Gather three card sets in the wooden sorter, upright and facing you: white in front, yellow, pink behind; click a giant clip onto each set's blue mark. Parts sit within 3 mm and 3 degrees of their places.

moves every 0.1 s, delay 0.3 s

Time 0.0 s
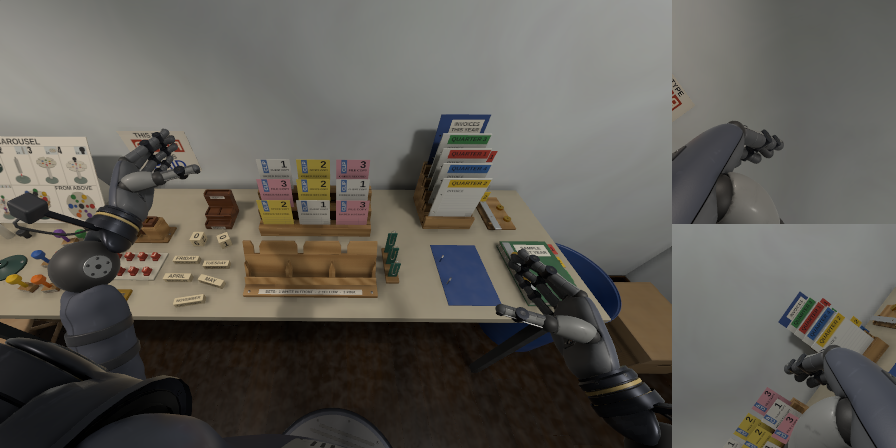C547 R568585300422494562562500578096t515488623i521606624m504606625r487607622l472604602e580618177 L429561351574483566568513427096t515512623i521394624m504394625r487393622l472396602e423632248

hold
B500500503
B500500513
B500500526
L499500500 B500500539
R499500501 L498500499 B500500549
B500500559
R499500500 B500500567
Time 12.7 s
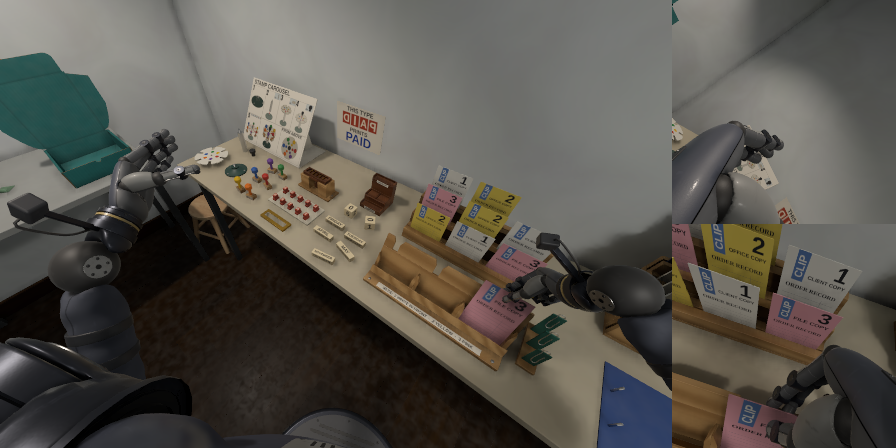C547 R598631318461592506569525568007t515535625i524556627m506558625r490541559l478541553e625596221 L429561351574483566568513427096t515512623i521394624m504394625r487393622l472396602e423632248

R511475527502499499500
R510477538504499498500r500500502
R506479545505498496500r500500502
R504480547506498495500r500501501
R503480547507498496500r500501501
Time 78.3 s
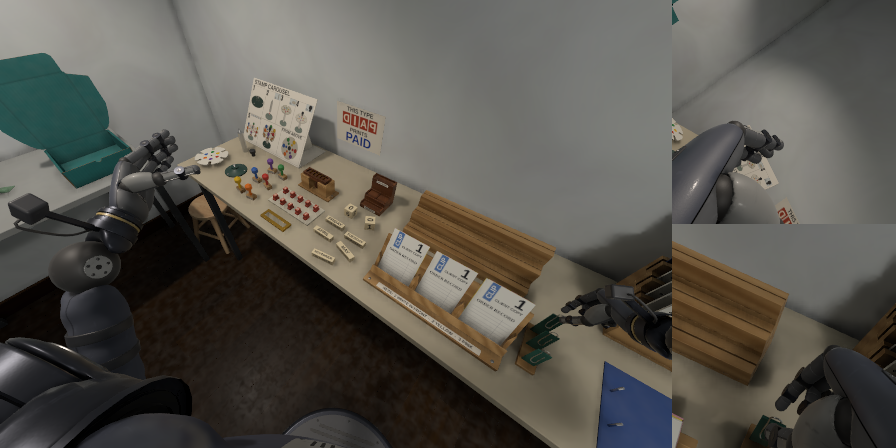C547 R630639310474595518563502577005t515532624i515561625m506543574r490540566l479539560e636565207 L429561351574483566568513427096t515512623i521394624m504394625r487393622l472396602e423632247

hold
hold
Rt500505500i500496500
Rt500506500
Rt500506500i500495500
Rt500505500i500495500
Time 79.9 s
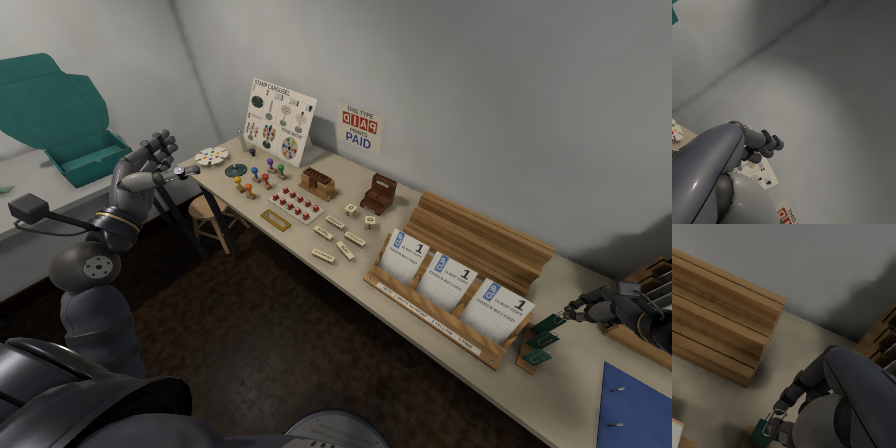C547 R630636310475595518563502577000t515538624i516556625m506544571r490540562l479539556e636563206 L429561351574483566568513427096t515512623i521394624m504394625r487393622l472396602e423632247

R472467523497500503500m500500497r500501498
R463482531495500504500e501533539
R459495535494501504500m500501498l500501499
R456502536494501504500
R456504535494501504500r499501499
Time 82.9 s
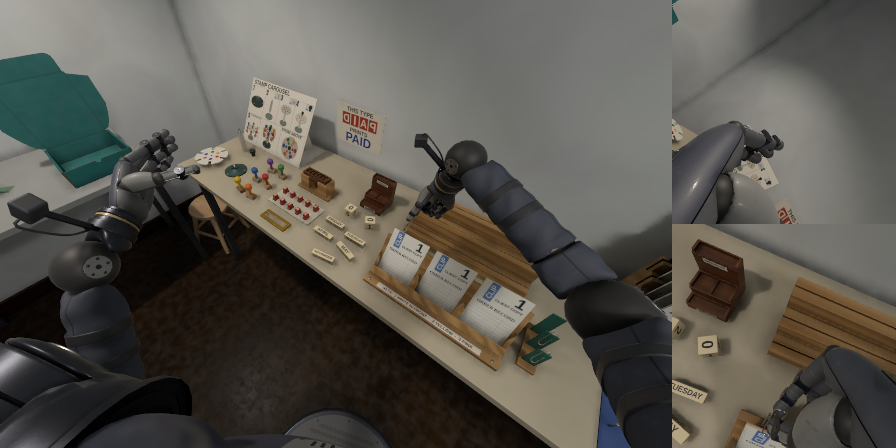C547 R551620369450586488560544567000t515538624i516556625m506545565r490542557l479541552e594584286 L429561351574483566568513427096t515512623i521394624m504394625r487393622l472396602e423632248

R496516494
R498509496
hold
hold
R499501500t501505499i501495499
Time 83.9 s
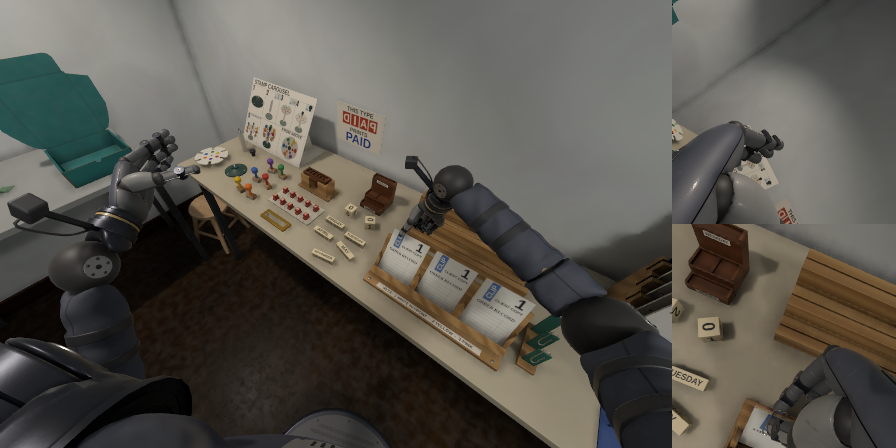C547 R547631365450586488560544567000t515537625i516557626m506545565r490542557l479541552e594590283 L429561351574483566568513427096t515512623i521394624m504394625r487393622l472396602e423632248

R503485504501499498500t500497500m500500501r500500501l500500501
R501486503502498496500m500500502r500500503l500499504
R498489499503497491500i500501500m500497505r500499504
R495493496504495488500m500498505l500499502
R493497494504495488500m500500503r500500502l500500502
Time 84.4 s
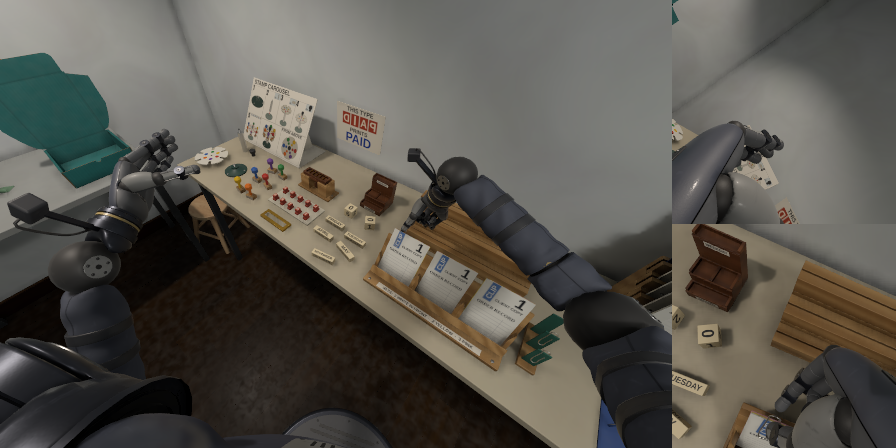C547 R548626366452587488560542568004t514533624i515560626m506545565r490542558l478541553e594588284 L429561351574483566568513427096t515512623i521394624m504394625r487393622l472396602e423632248

R494501494504496490500m500500502r500500502
R496505495m500500502
R497508496m500499503r500500502l501500502
R498509498m500500502r500500502
R498510498m500501502r500500502
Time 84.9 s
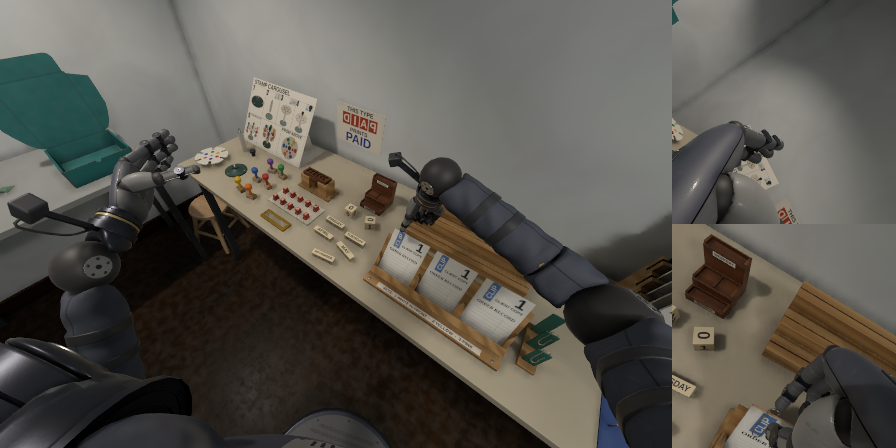C547 R546624364470595492561526574004t515533624i516561626m506543570r490541563l478540557e594586285 L429561351574483566568513427096t515512623i521394624m504394625r487393622l472396602e423632248

R498509497l500500501
R498508497i499502501m500501501r500499501l500499501
R499503499i499503501r500499501
R501497501
R503495503498500504500i499503501
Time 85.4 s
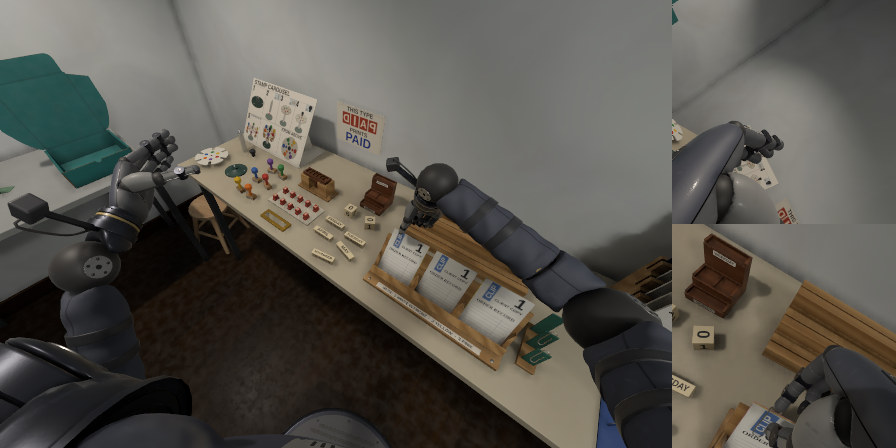C547 R546626364470595493562525575004t515533624i516559625m507543573r490541565l479540559e594587285 L429561351574483566568513427096t515512623i521394624m504394625r487393622l472396602e423632248

R506495505499502508500
R507499506499503512500i500500499e507501495
R507505505499503513500i500499499
R503510501500503510500
R498514498500502505500
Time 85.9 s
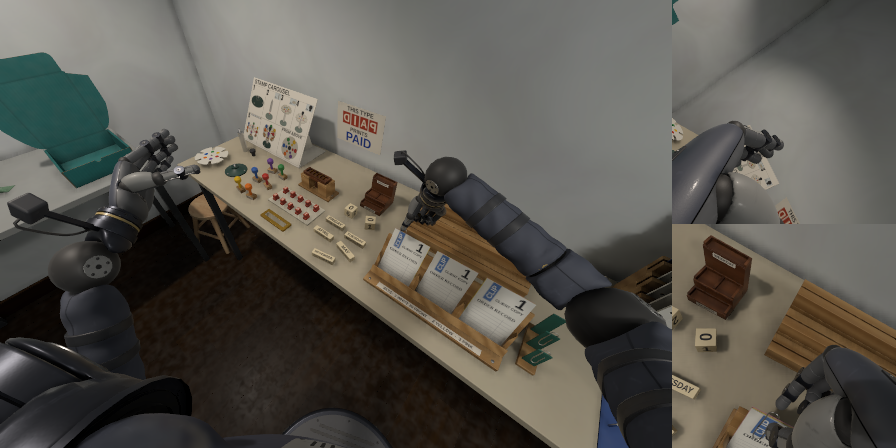C547 R547624365463592492561531573006t515533624i515563626m507544574r490540566l478539559e595587285 L429561351574483566568513427096t515512623i521394624m504394625r487393622l472396602e423632248

R496514496
R496513495
R498508496
hold
hold
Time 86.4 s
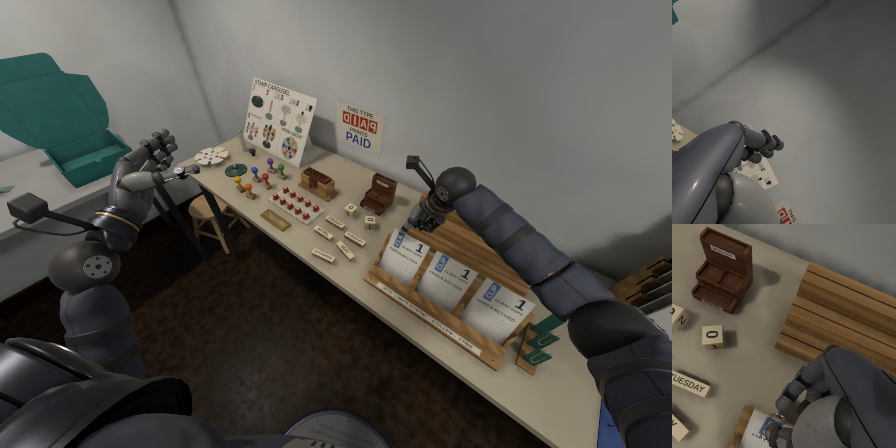C547 R547630365451587492559539571005t515533624i515561625m507544574r490540566l478539559e596590282 L429561351574483566568513427096t515512623i521394624m504394625r487393622l472396602e423632248

hold
Rt500504500i500497500
Rt500505500i500496500
hold
Rt500505500i500496500
Rt500503500i500496500
Rt500501500i500498500
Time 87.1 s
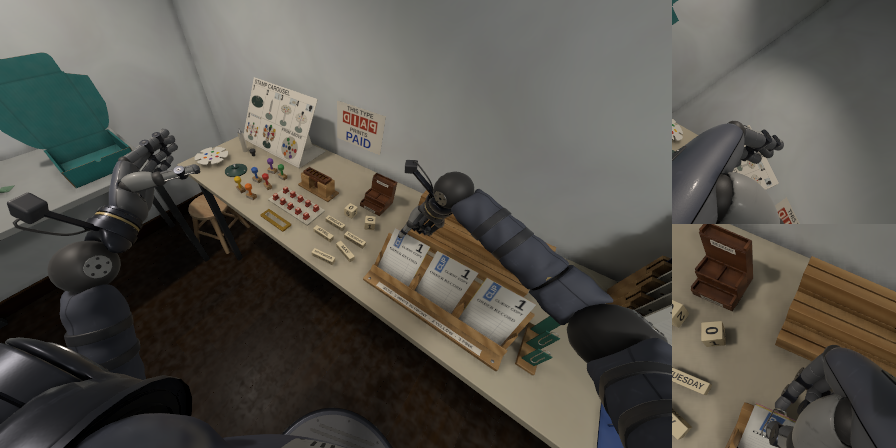C547 R547631364452587492559539571001t515535624i516559625m507544574r490540566l478539559e596592281 L429561351574483566568513427096t515512623i521394624m504394625r487393622l472396602e423632248

Rt501505498i501496498m500500499r500500499l501500499
Rt501506498i501495498m500500497r500500497l501500497
Rt501508498i501494498
R500498501m500500497r500500497
R501497501m500500497r500500497l500501498
R501497501m500500497
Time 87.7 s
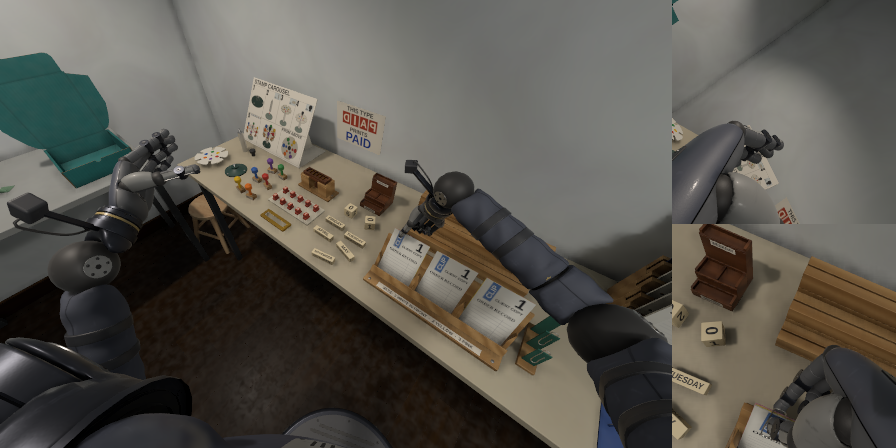C547 R547631364452587492559539571000t515538625i516557625m507544573r490540565l479539558e596592281 L429561351574483566568513427096t515512623i521394624m504394625r487393622l472396602e423632248

hold
Ri501493498m500500497r500501498l500501498
hold
Rt501505499i501495499m500500499r500501499
R499503499t500502499i500499499m500500501r500500501l500500501
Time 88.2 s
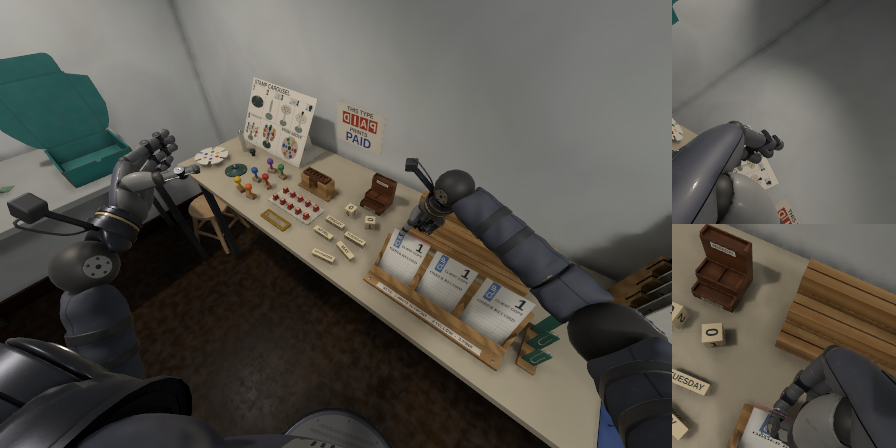C547 R547630365452587492559539571000t515538625i516557625m507544568r490540561l479540555e596591281 L429561351574483566568513427096t515512623i521394624m504394625r487393622l472396602e423632248

R498505498t500499500i500501500m500500502r500499501
R499505498t500498500i500502500
Rt500497500i500504500l500499501
R500499500t500496500i499505500
R501496502t500496500i499503500r500500501
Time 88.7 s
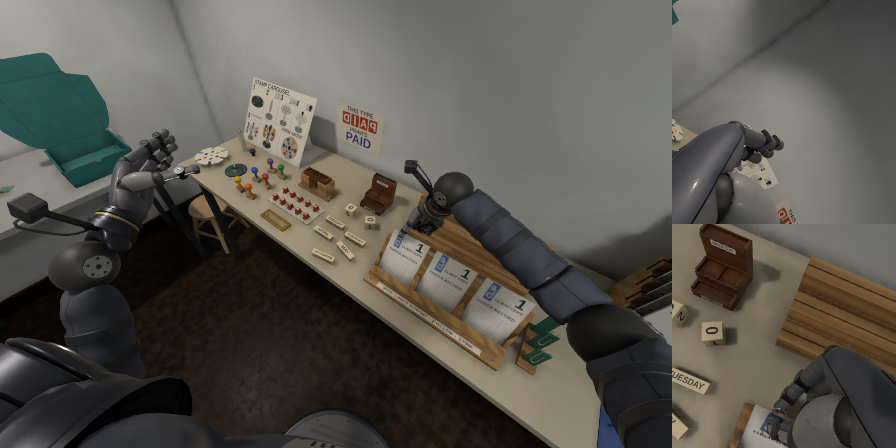C547 R546631364452587493559539571000t515537625i516558626m507544568r490540560l478541555e596592281 L429561351574483566568513427096t515512623i521394624m504394625r487393622l472396602e423632248

R503490504m500500502r500500502l501500502
R505484505i500499500m500499503r500501503
R509478505m500499504r500501503
R514476502501500500500r500500502l500500502
R524482489502500499500m499500502r500500502
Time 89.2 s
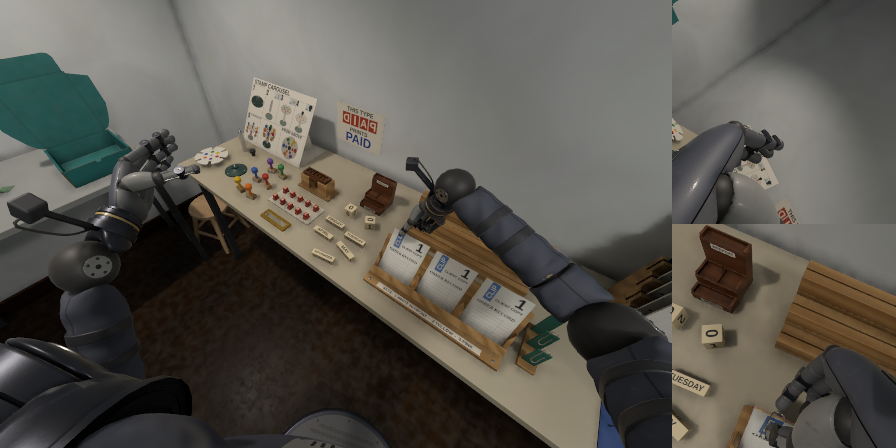C547 R547630365452587492559539571006t515533625i515562626m507544569r490540561l478540556e596591281 L429561351574483566568513427096t515512623i521394624m504394625r487393622l472396602e423632248

R531492475503500497500m499501502r500500502e532499475
R537498466504500496500l500500501
R539499463504499496500
R539499463504499496500
R538499464504500497500
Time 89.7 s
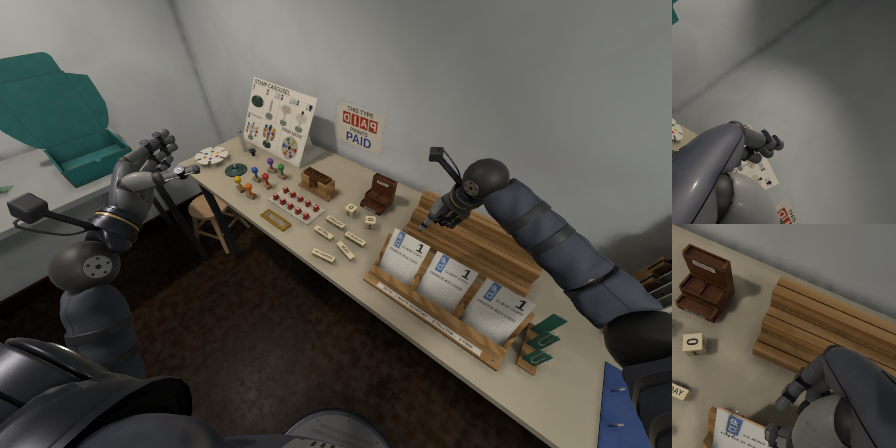C547 R557621361454588495560535572005t515532625i515561626m506543573r490540565l478540559e605588277 L429561351574483566568513427096t515512623i521394624m504394625r487393622l472396602e423632247

R539500464504500497500
R539499463504500496500e529488451
R539499463504500496500
R539499463504500496500
R539500463504499496500
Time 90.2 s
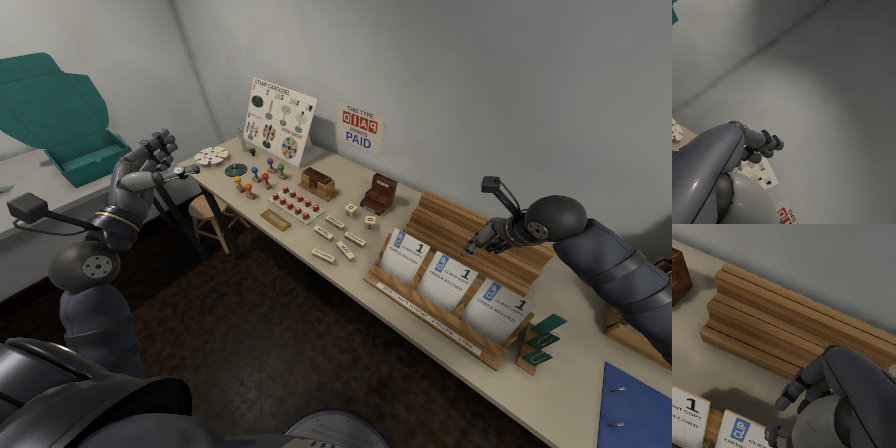C547 R579620342460592503562525575005t515532625i515561626m506544574r490541566l478540559e623587253 L429561351574483566568513427096t515512623i521394624m504394625r487393622l472396602e423632248

R539499464504499496500
R539499463503500497500
R539500463504500497500
R538502464504500496500
R537506465504500496500
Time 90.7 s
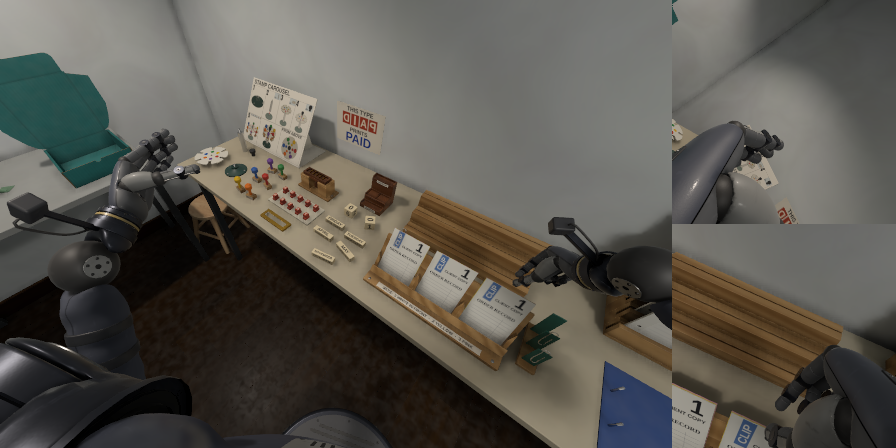C547 R602620320468594511563513577005t515532625i515561626m506544574r490541566l478540559e634576224 L429561351574483566568513427096t515512623i521394624m504394625r487393622l472396602e423632248

R531519471503500497500
R523532479502500498500
R512540489
R505540497
R501534500
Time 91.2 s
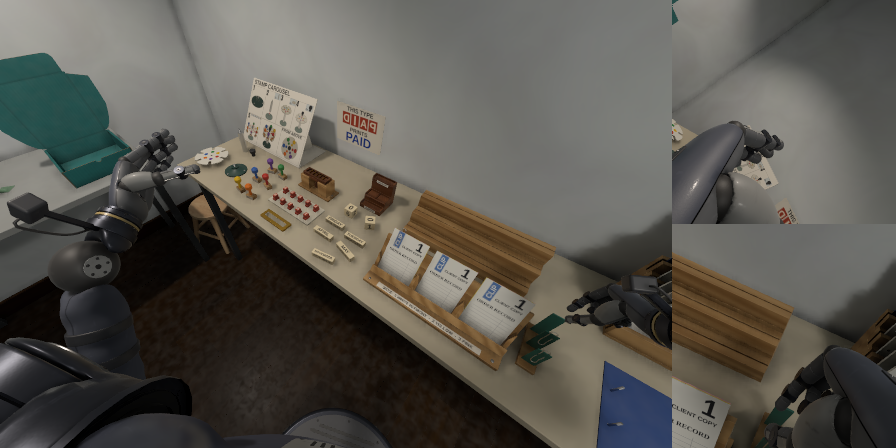C547 R621626303474595517563504577005t515532625i515561626m506544574r490541566l478540559e636553202 L429561351574483566568513427096t515512623i521394624m504394625r487393622l472396602e423632248

R500526500
R499520500
R499516499
R500509500
hold
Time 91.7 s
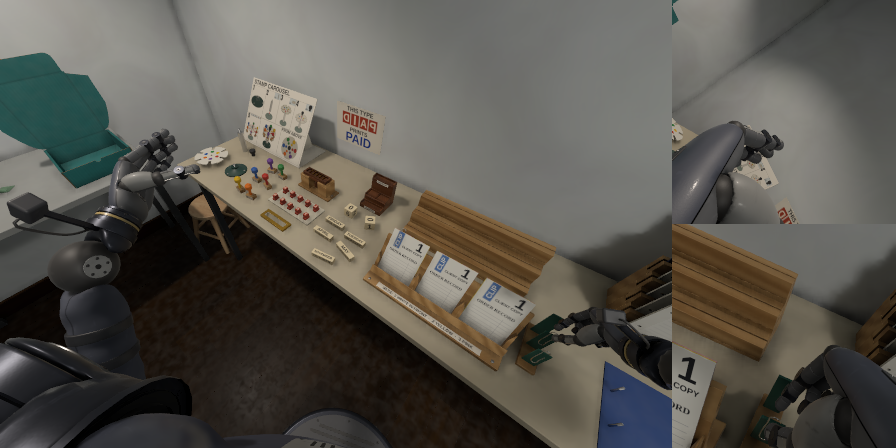C547 R623644301474595517563503577005t515532625i515561626m506544574r490541566l478540559e636559203 L429561351574483566568513427096t515512623i521394624m504394625r487393622l472396602e423632248

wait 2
Rt500507499i500495500
hold
Ri501494500
Rt500501500i500495500
Rt501503499i501495498m500500499
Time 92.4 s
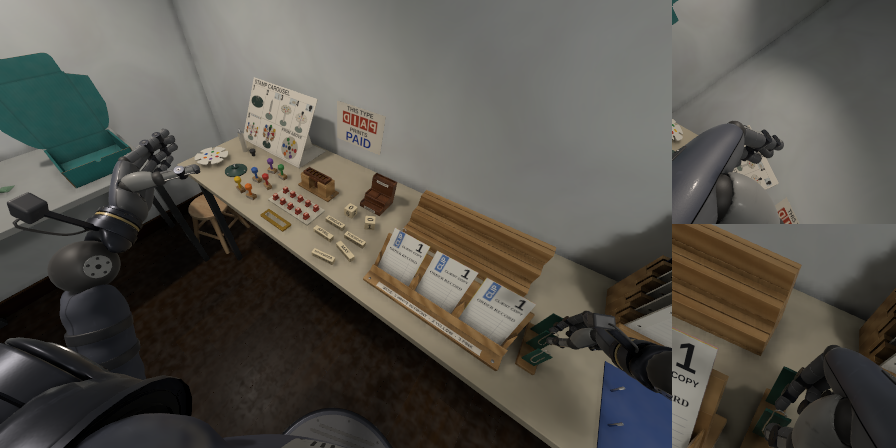C547 R623647301474595517563503577004t515533625i515560626m506544574r490541566l478540559e636562204 L429561351574483566568513427096t515512623i521394624m504394625r487393622l472396602e423632248

Rt501507498i501492497m500500497r500500497l501500498
R500496500t501508497i501494497
R500489500t500510498i501492498m500500497r500500497l501500497
R500477500m500500497r500500497
R500466500t501508498m500500497r500500497l500500498
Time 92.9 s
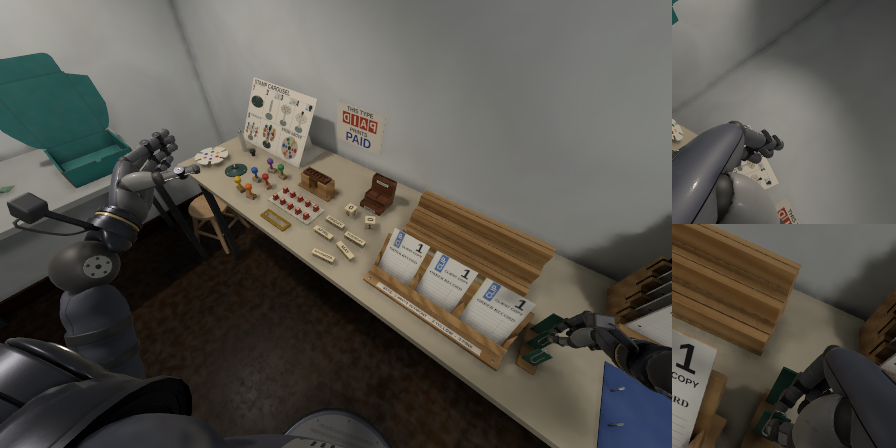C547 R623647301474595517563503577000t515536625i516556626m506544574r490541566l478540559e636562204 L429561351574483566568513427096t515512623i521394624m504394625r487393622l472396602e423632248

R499459500m500500497r500500497l500500498
R499458501
R498461503m500500497r500501498l500501498
R497467505
R491470511499500501500
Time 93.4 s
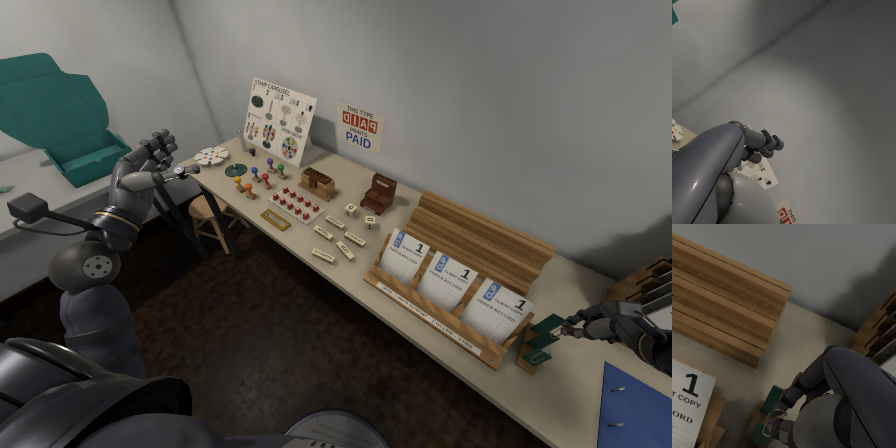C547 R623633301474595517564503577000t515538625i516556626m506544568r490540561l479540555e635554201 L429561351574483566568513427096t515512623i521394624m504394625r487393622l472396602e423632248

R484470520498500502500m500500498r499501498l500501499
R475476529495501504500
R469489535493501506500e503550547
R466499538492501506500e498550558
R465504539492501506500e493542561
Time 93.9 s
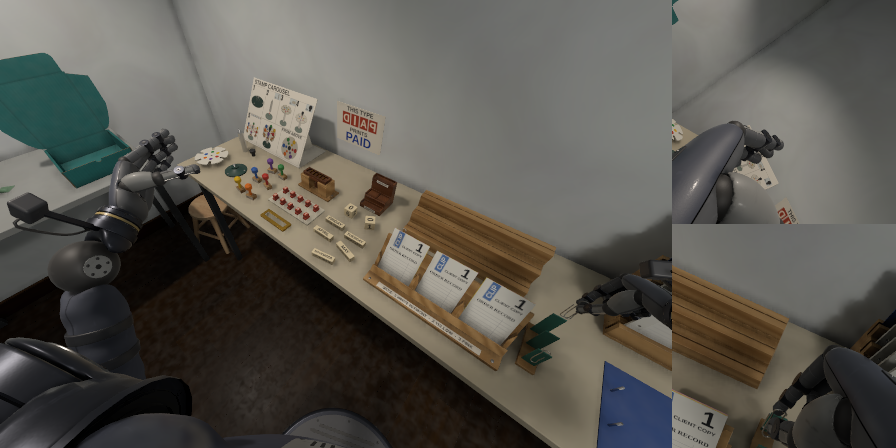C547 R620616305474595517564504577000t515538625i516556626m506544566r490541559l478541553e635553202 L429561351574483566568513427096t515512623i521394624m504394625r487393622l472396602e423632248

R464505539492501506500
R464504538492501506500
R464505538492501506500
R465505538493501506500
R466504537493501506500
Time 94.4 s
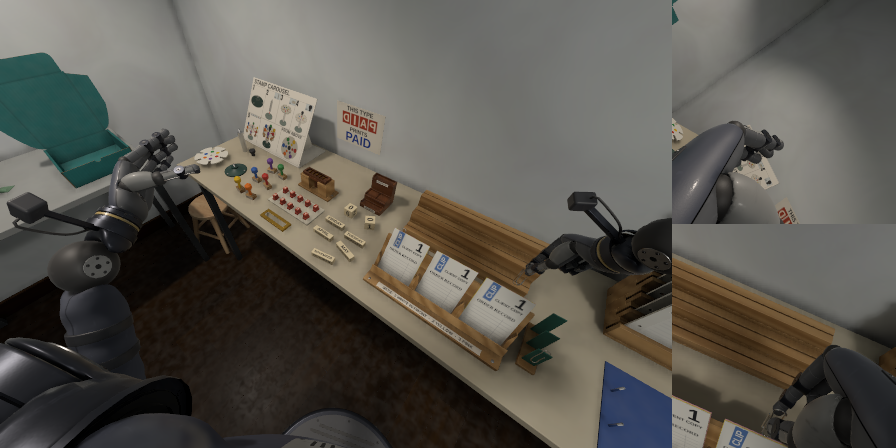C547 R603612323464593505564521574000t515538625i516556626m506544564r490542557l478542552e633576231 L429561351574483566568513427096t515512623i521394624m504394625r487393622l472396602e423632248

R467504535493501505500
R472504529494501504500
R481503520496501503500
R490501511498500502500
R497500504
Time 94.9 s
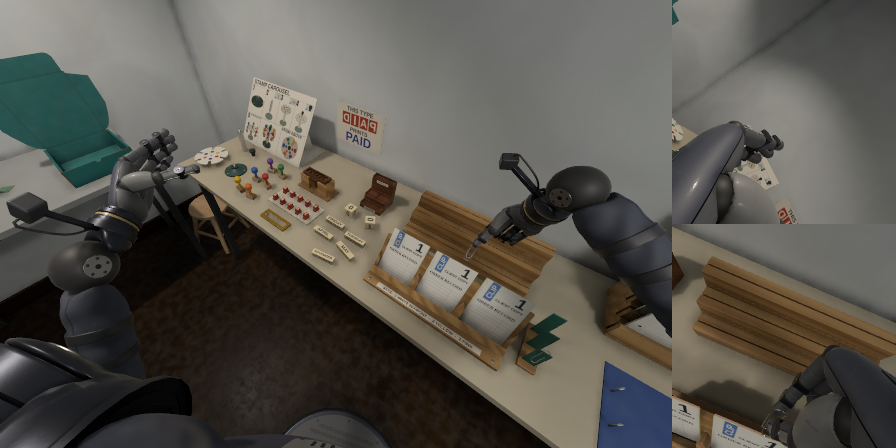C547 R582615345452587491561541568000t515538625i516556626m506544564r490542557l478542552e620584260 L429561351574483566568513427096t515512623i521394624m504394625r487393622l472396602e423632248

hold
hold
hold
R498504498502501499500
R497508496503501498500
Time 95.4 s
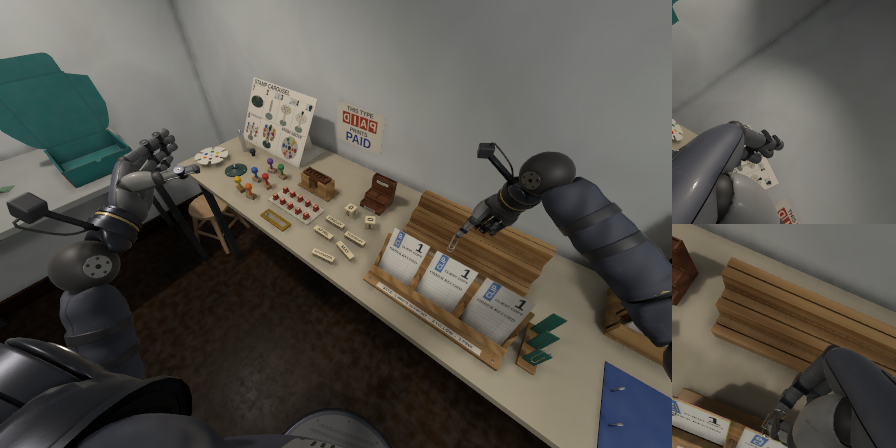C547 R576616351450585487560545566000t515538625i516556626m506544564r490542557l478542552e615584268 L429561351574483566568513427096t515512623i521394624m504394625r487393622l472396602e423632248

R496511494503500497500
R495512493502500498500
R495514493501500499500
R495516493
R495516493e502505493
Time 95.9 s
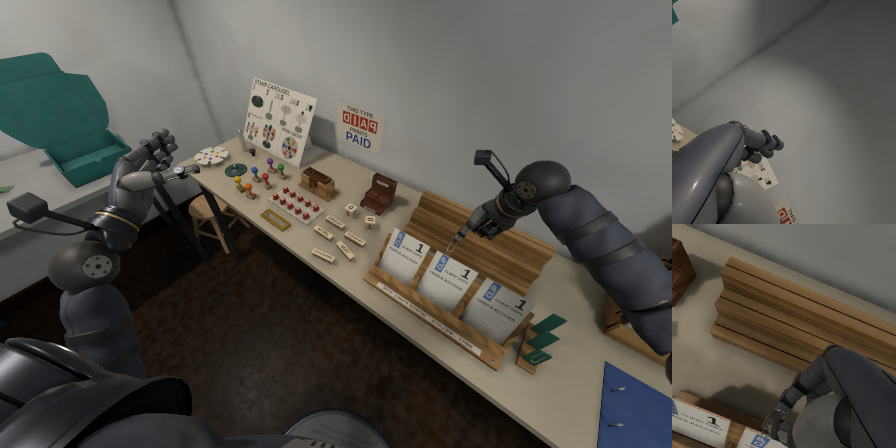C547 R575618350451587490561542567000t515538625i516556626m506544564r490542557l478542552e616586266 L429561351574483566568513427096t515512623i521394624m504394625r487393622l472396602e423632248

R495516493
R496514495
R496512496
R498507497
R499502499
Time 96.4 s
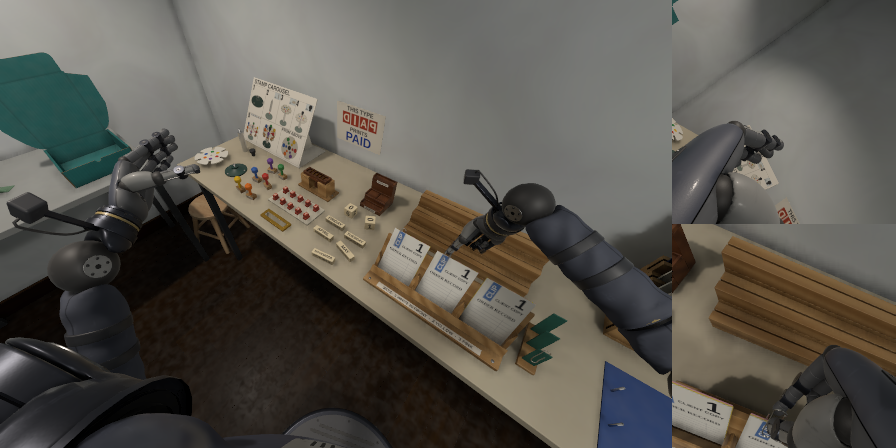C547 R572627346453588491562540567000t515538625i516556626m506544564r490542557l478542552e616590262 L429561351574483566568513427096t515512623i521394624m504394625r487393622l472396602e423632248

hold
hold
R500501500t501504499i501496499
R499502499t501500500i500499500
Rt500498500i500501500
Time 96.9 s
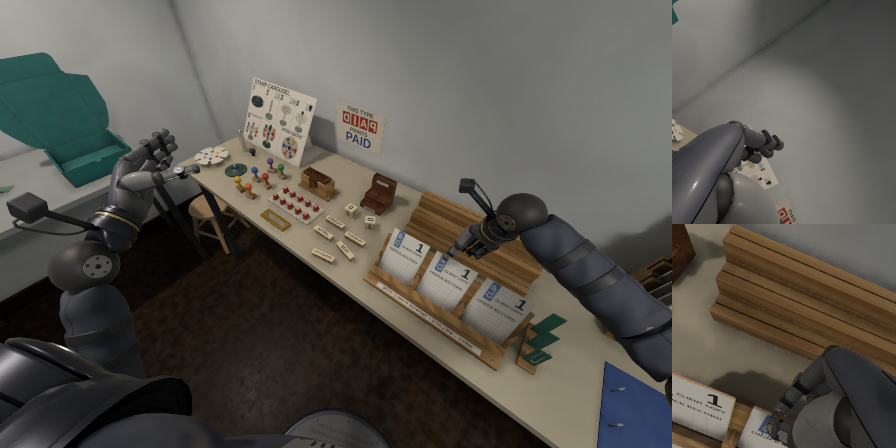C547 R571630345453588491562540567000t515538625i516556626m506544564r490542557l478542552e616591261 L429561351574483566568513427096t515512623i521394624m504394625r487393622l472396602e423632248

R500500500t500497500i500503500
R502494502t500496500i500504500
R503488504t500495499i499506499m500500502r500500502l500500501
R503485504501499498500t500497500i499504499l501498503
R502486503501498496500t500499500i499502499m500499507r500499506l500499503
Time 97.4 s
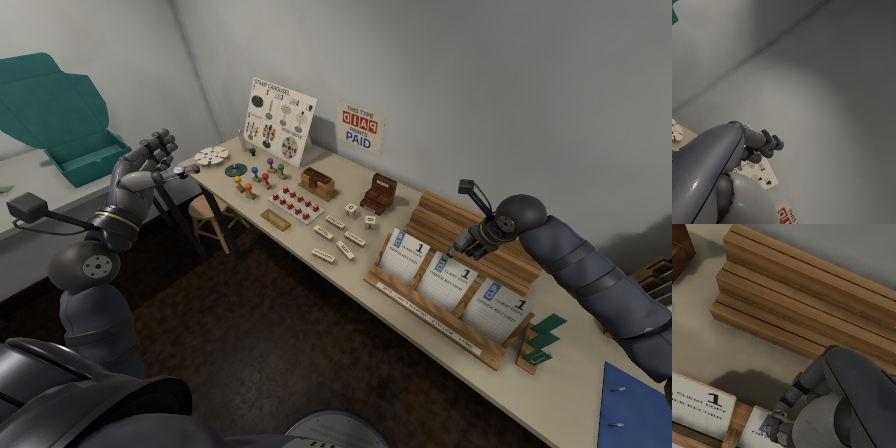C547 R571631345453588491562540567000t515536625i516557626m506544564r490542557l478542552e616592261 L429561351574483566568513427096t515512623i521394624m504394625r487393622l472396602e423632248

R498489499502496492500l501497504
R494493496503495489500m500501504r500500504
R493497494502495489500i500499500m500500502r500500502l501499503
R494501495501496492500m500500502r500500502
R496506496501498496500m500500502
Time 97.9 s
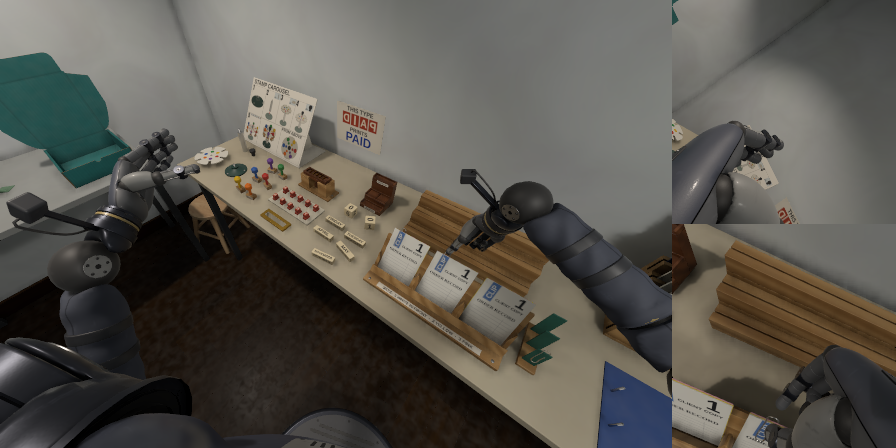C547 R572625346457590491562537569006t515532625i515562625m506543569r490541561l478540555e616589263 L429561351574483566568513427096t515512623i521394624m504394625r487393622l472396602e423632248

R498508497m500500502l500500501
R499509498r500499501
R499509497
R498509497
R498507497
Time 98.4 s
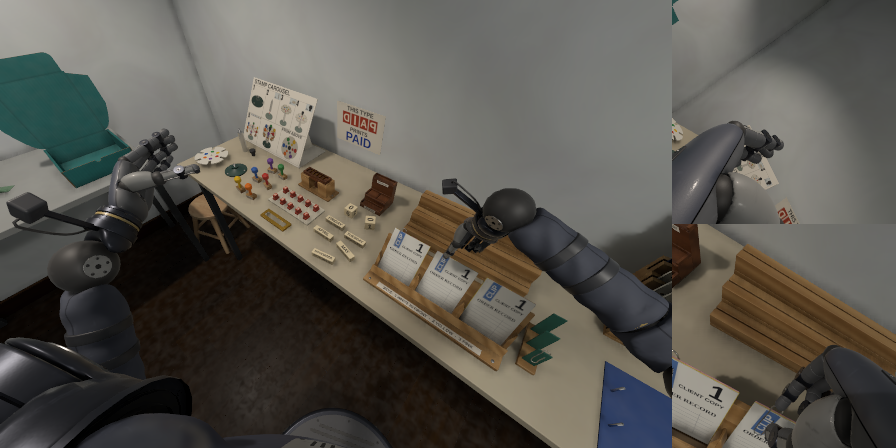C547 R570625344470595492562525574005t515532625i515561625m506544573r490541565l479539559e616589264 L429561351574483566568513427096t515512623i521394624m504394625r487393622l472396602e423632248

R499502499498499500500i499503501
R501497501
R504495503498501504500
R506495505499502509500
R507499506500503512500i500499500
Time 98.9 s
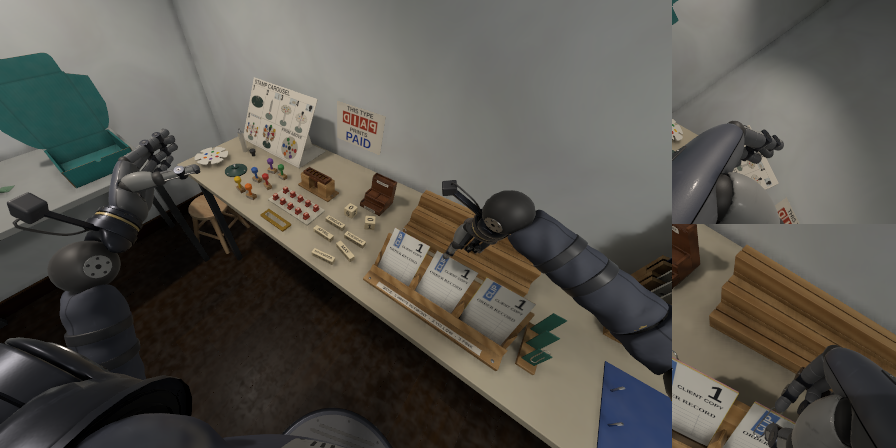C547 R570626344471595493562524575005t515532625i516560625m506543574r490540566l478539559e616589264 L429561351574483566568513427096t515512623i521394624m504394625r487393622l472396602e423632248

R507505505499504513500e504502492
R503510501499503510500
R499513498500501505500
R496515495
R496513495
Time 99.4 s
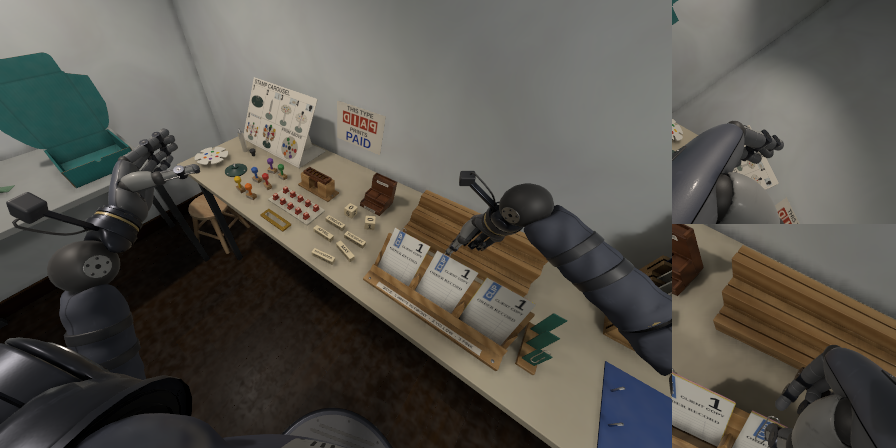C547 R572625346456589492560536572006t515532625i515562626m506543574r490540566l478539559e617589262 L429561351574483566568513427096t515512623i521394624m504394625r487393622l472396602e423632248

R497508497
R499502499
hold
hold
Rt500506500i501494500
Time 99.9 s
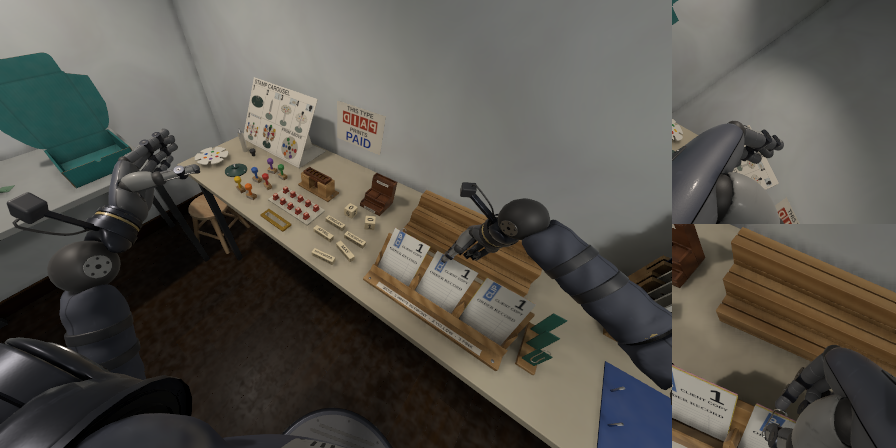C547 R571631345452587492559539571006t515532625i515561626m506543574r490540566l478539559e617592259 L429561351574483566568513427096t515512623i521394624m504394625r487393622l472396602e423632248

hold
Rt500506500i501494500
Rt500506500i501494500
Rt501504498i501495498
Rt501506497i501493497m500500497r500500497l501501498
R500500500
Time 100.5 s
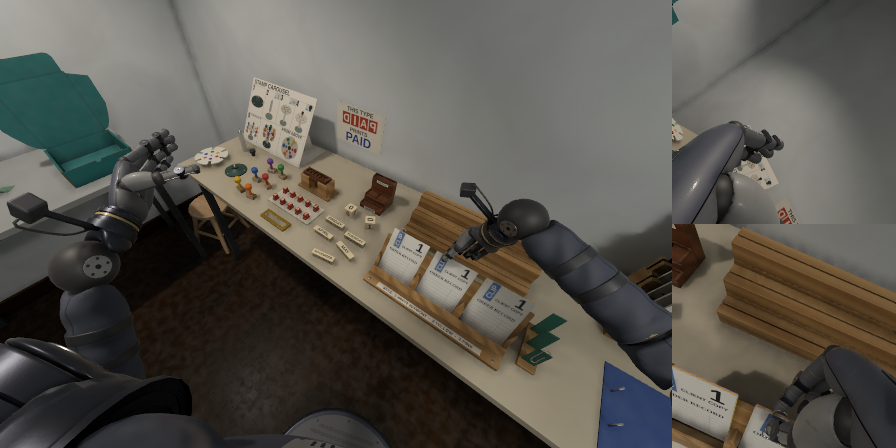C547 R571631345452587492559538571000t515536625i516557626m506543574r490540566l478539559e617592259 L429561351574483566568513427096t515512623i521394624m504394625r487393622l472396602e423632248

R501498501m500500497r500500497l501500497
R501496501m500500497r500500497l500500498
hold
Rm500500497r500501497l500501498
hold
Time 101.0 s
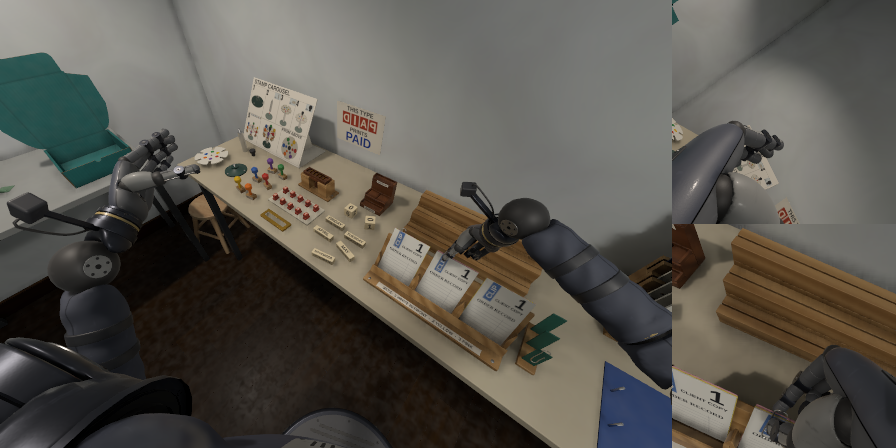C547 R571631345452587492559539571000t515537624i516555625m506544571r490540563l479539557e617592259 L429561351574483566568513427096t515512623i521394624m504394625r487393622l472396602e423632248

hold
R499503499t500503499i500497499
R499506498t500499500i500499500m500500501r500499501l500499501
Rt500498500i500502500
Rt500497500i500503500
R500499500t500497500i500504500
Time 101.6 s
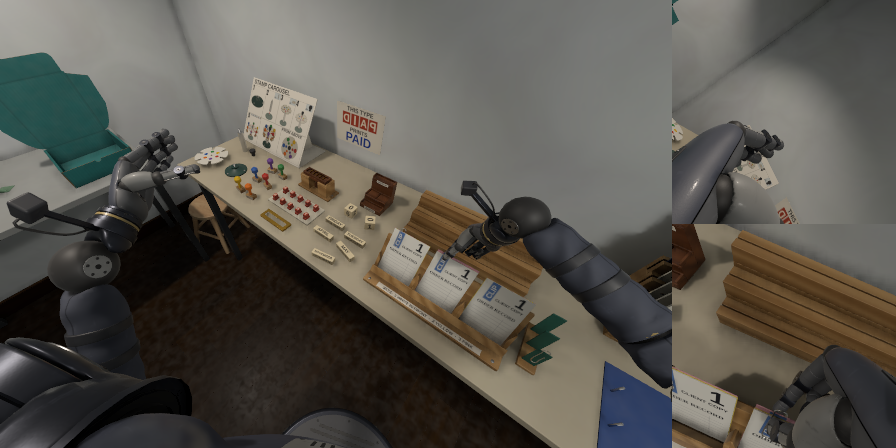C547 R571630345452587493559538571000t515537624i516555625m506544568r490541560l479540554e617592259 L429561351574483566568513427096t515512623i521394624m504394625r487393622l472396602e423632248

R500497501
R502490503t500499500i499503500m500500502r500500502l500500502
R505484505r500501503
R509478506m500500502r500501504l501500502
R513476502501500500500m500500502r500500502l501500502
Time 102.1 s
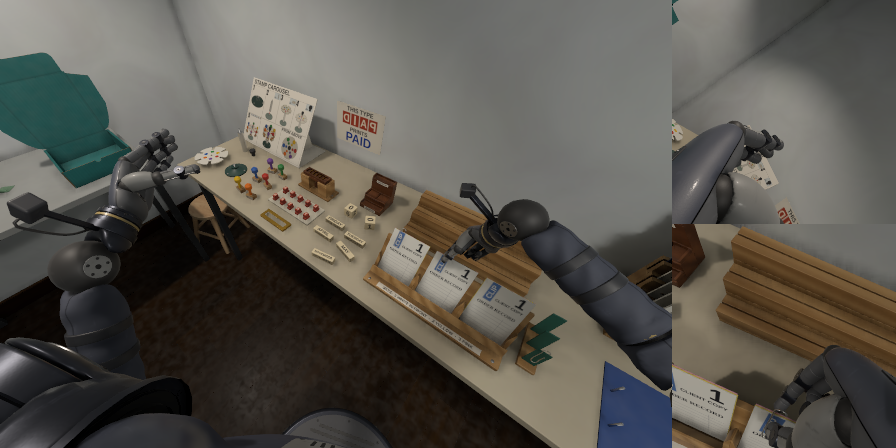C547 R571631345452587492559539571003t515533624i516559626m506544569r490540561l478539555e617592259 L429561351574483566568513427096t515512623i521394624m504394625r487393622l472396602e423632248

R521482489503500498500m500500502r500500502
R527492474504500496500m500500502l500500502
R532498463505500495500m500500502e526489455
R534498460506500495500
R534499459506500495500
